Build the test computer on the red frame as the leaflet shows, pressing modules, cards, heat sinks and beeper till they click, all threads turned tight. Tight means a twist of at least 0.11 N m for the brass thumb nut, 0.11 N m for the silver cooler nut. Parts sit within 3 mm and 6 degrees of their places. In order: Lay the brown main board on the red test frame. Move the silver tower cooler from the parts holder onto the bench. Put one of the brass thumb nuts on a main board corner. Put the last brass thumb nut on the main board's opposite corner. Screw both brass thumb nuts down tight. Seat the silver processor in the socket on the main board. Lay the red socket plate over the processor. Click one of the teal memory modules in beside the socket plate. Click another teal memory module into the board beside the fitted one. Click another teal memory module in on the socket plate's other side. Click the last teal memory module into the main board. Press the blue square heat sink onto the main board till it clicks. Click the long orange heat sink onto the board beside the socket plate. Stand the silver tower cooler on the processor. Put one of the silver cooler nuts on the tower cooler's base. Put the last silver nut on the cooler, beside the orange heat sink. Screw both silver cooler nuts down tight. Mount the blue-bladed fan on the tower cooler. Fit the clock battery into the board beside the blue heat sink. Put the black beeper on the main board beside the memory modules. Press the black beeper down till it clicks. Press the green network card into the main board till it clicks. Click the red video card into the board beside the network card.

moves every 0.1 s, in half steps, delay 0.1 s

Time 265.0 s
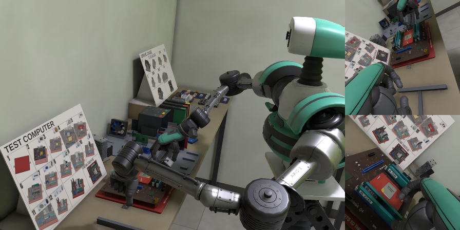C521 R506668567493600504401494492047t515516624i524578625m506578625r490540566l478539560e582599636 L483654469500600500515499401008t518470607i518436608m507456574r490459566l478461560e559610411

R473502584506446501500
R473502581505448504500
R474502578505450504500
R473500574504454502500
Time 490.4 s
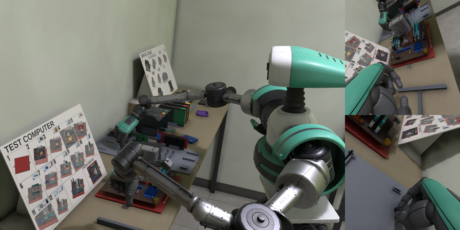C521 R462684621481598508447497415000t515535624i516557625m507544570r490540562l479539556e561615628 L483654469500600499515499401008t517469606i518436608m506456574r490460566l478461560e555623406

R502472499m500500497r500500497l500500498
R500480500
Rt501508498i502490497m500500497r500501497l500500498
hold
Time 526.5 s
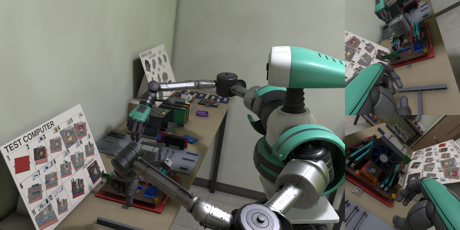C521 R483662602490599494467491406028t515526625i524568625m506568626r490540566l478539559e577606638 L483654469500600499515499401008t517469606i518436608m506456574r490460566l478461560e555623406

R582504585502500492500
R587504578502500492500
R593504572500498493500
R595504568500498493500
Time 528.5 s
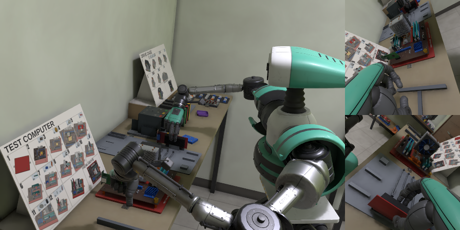C521 R520674633499600496468495405028t515526625i524568625m506568626r490540566l478539559e604609644 L483654469500600499515499401008t517469606i518436608m506456574r490460566l478461560e555623406

hold
Rt500506500i500496500m500494500
hold
Rt500506500i500496500m500494500
Rt500505500i500496500m500494500
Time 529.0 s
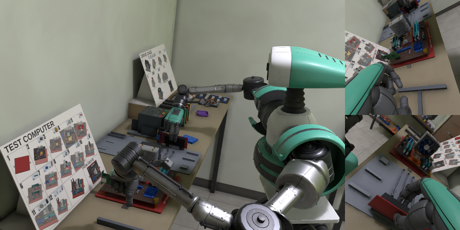C521 R520674633499600496468495405017t515531625i524564625m506563626r490540566l478539559e604609643 L483654469500600499515499401008t517469606i518436608m506456574r490460566l478461560e555623406

Rt500505500i500496500m500494500
Rt500500499i500496500m500499499
Rt500499499i500495500
Rt500508498i500498499m500495498
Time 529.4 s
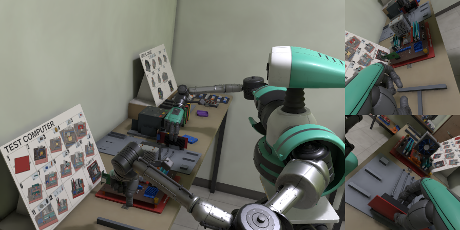C521 R520674633499600496468495405015t515530624i524560626m506561625r490540566l478539559e604609643 L483654469500600499515499401008t517469606i518436608m506456574r490460566l478461560e555623406

Rt502519495i499495498m500490497r500500498l501500498
Rt503528490i498491496m500487495r500500497
R502496499t503528489i498489496m499485493r500500497l501500497
R502488499r500500497
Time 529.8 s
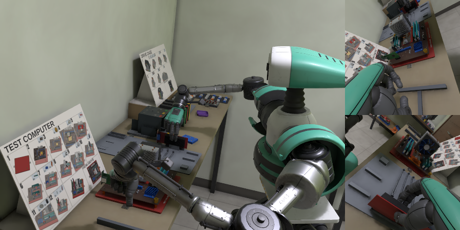C521 R520674633499600496468496405011t515534624i524560625m507560626r490540563l479539557e604609643 L483654469500600499515499401008t517469606i518436608m506456574r490460566l478461560e555623406

R500478500t503526490r500500497l501500498
R500468500r500500497l500500498
R500468500r500500497l500500498
hold
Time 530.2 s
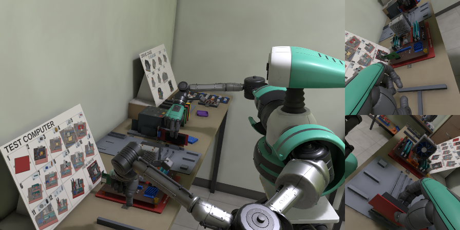C521 R520668633499600496468495405011t516534625i524560625m506559626r490540559l479540554e605609644 L483654469500600499515499401008t517469606i518436608m506456574r490460566l478461560e555623406

Rr500501497l500501498
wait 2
Rt502526490r499501499l500501499
hold
R501498497
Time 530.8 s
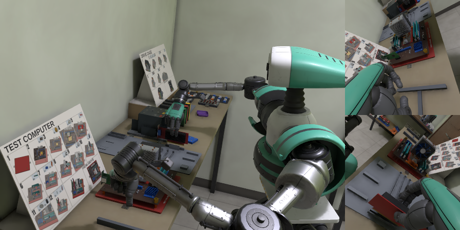C521 R520668633499600496468495405011t516534625i524560625m506559626r490541557l478541552e605608644 L483654469500600499515499401008t517469606i518436608m506456574r490460566l478461560e555623406

Rr500502499l500501499
hold
hold
Rl501498502
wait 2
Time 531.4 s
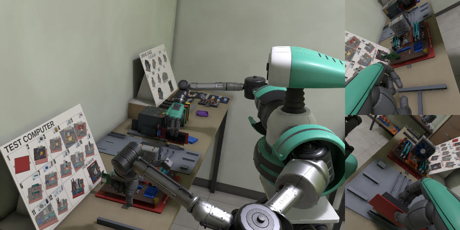C521 R520668633499600496468495405011t516534625i524560625m506559626r490543556l479539553e605608644 L483654469500600499515499401008t517469606i518436608m506456574r490460566l478461560e555623406

Rl501498501
Rl502498501
Rl502498501
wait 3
R500482500
R501460497
R498436489
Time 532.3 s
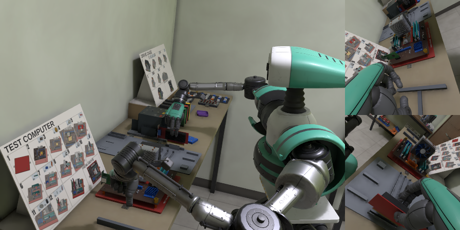C521 R520666633499600496468495405011t516534625i524560625m506559626r490543556l480538554e606608644 L483654469500600499515499401008t517469606i518436608m506456574r490460566l478461560e555623406

R489422476
R476430444
R463446414500498500500
R457458398
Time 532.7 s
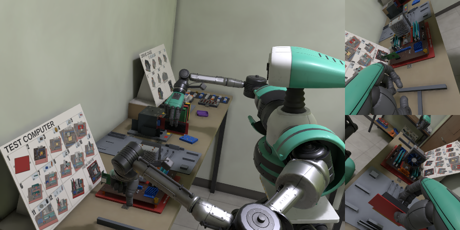C521 R515650621499600496468496405011t516534625i524560625m506559626r490543556l480538554e603607643 L483654469500600499515499401008t517469606i518436608m506456574r490460566l478461560e555623406

R457464394498498501500
R456468392498498501500e447486493 Le498500501
R457468394498498501500e440480490
R457466394499498503500
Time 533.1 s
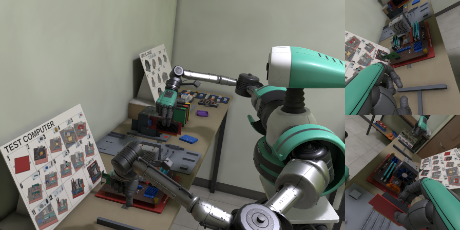C521 R506644601499600495470495405011t516534625i524560625m506559626r490543556l480538554e591604642 L483654469500600499515499401008t517469606i518436608m506456574r490460566l478461560e555623406

R457468394
R454466393498498501500
R454468393498496501500
R457468394e425472461
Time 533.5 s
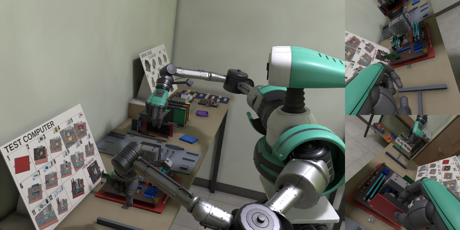C521 R496637578499600495471495404011t516534625i524560625m506559626r490543556l480538554e575600636 L483654469500600499515499401008t517469606i518436608m506456574r490460566l478461560e555623406

R457468394499498503500e429472456
R455466395e428470448
R455468395499498503500e427472439
R454468393e433474434
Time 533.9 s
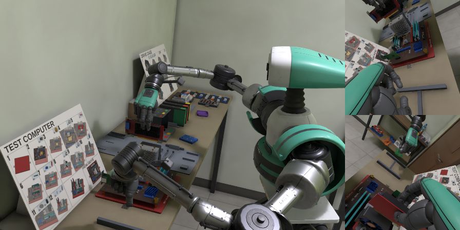C521 R485629552498600495473495404011t516534625i524560625m506559626r490543556l480538554e558594625 L483654469500600499515499401008t517469606i518436608m506456574r490460566l478461560e555623406

R457482398498498501500e434484429
R466522419e455502448
R477570445499500503500e469524468
R489604476499500503500e484540491
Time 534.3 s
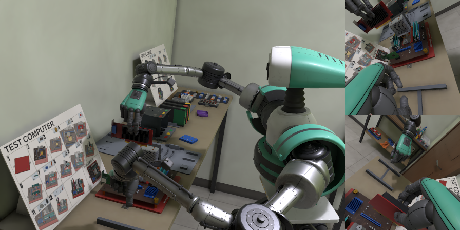C521 R478632535498600495474495403011t516534625i524560625m506559626r490543556l480538554e547594613 L483655469500600499515499401008t517469606i518436608m506456574r490460566l478461560e555623406

R495612496e495542503
R501606504e496542505
R502588503e498538504
R501566502e498528501
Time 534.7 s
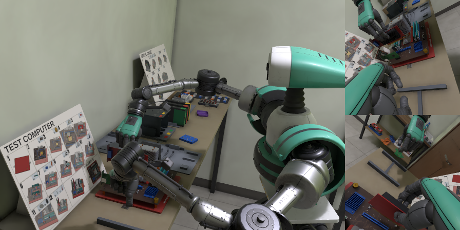C521 R477655533497600495475494403011t516534625i524560625m506559626r490543556l480538554e546603613 L483654469500600499515499401008t517469606i518436608m506456574r490460566l478461560e554623406

R501544502e500516500
R501522502
hold
hold
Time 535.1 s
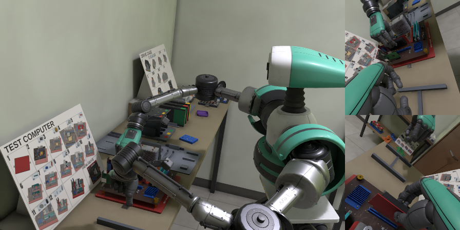C521 R478663533497600495475494403011t516534625i524560625m506559626r490543556l480538554e546605613 L483654469500600499515499401008t517469606i518436608m506456574r490460566l478461560e555623406

hold
R502500499
R503502498500498500500
R503504501500496500500
R501506502
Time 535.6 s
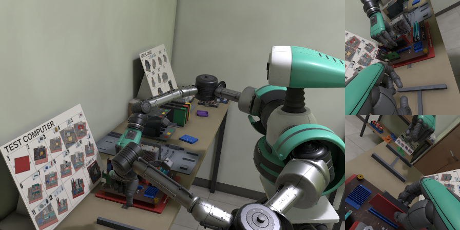C521 R478664533497600495476494403011t516534625i524560625m506559626r490543556l480538554e546606613 L483654469500600499515499401008t517469606i518436608m506456574r490460566l478461560e555623406

R500508500
R502508499
R502506499
R500508500
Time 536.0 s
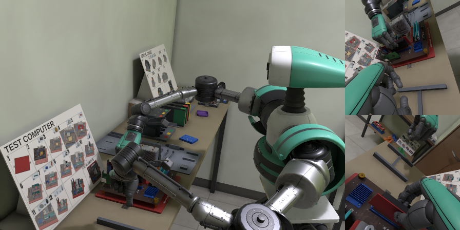C521 R478665533497600495476494403011t516534625i524560625m506559626r490543556l480538554e546606613 L483654469500600499515499401008t517469606i518436608m506456574r490460566l478461560e555623406

R500508500
R502508499
R502506499
hold
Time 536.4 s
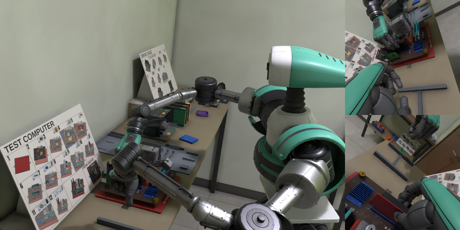C521 R478667533497600494476494403011t516534625i524560625m506559626r490543556l480538554e546607613 L483654469500600499515499401008t517469606i518436608m506456574r490460566l478461560e555623406

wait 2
R501504502
R501506502
R501510502
R501514502
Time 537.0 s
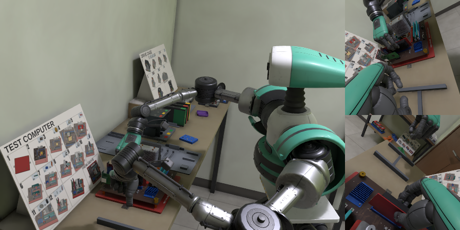C521 R478667533497600494476494403011t516534625i524560625m506559626r490543556l480538554e546607613 L483654469500600499515499401008t517469606i518436608m506456574r490460566l478461560e555623406

R501518502
R501520502
R502520503
hold
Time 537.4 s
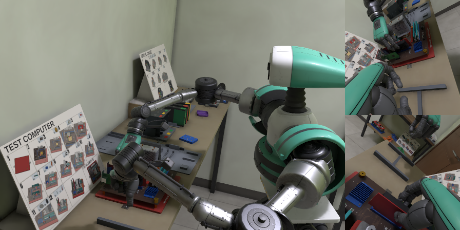C521 R478668533496600494476493403011t516534625i524560625m506559626r490543556l480538554e546608613 L484654469500600499515499401008t517469606i518436608m506456574r490460566l478461560e555623406

R501514502
R501508502
R501502502
R503498501
